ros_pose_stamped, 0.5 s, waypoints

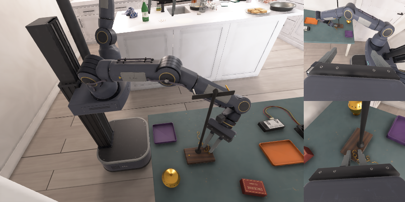R 523 -486 832, -56 -40 -73, -58 81 0, 22. L 403 62 1247, -21 -74 -64, -98 14 16, 110. Camera 299 -785 1442, 1 72 -69, 99 -9 -8
right_pose: {position: {x: 0.5235, y: -0.4857, z: 0.8316}, orientation: {x: 0.285, y: -0.885, z: 0.113, w: 0.350}}
right_gripper: {position: 0.0218}
left_pose: {position: {x: 0.4031, y: 0.0624, z: 1.2465}, orientation: {x: 0.616, y: -0.664, z: 0.219, w: 0.363}}
left_gripper: {position: 0.1100}

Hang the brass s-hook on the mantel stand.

right_pose: {position: {x: 0.5227, y: -0.4855, z: 0.8307}, orientation: {x: 0.286, y: -0.886, z: 0.111, w: 0.349}}
right_gripper: {position: 0.0149}
left_pose: {position: {x: 0.4032, y: 0.0624, z: 1.2466}, orientation: {x: 0.616, y: -0.664, z: 0.220, w: 0.363}}
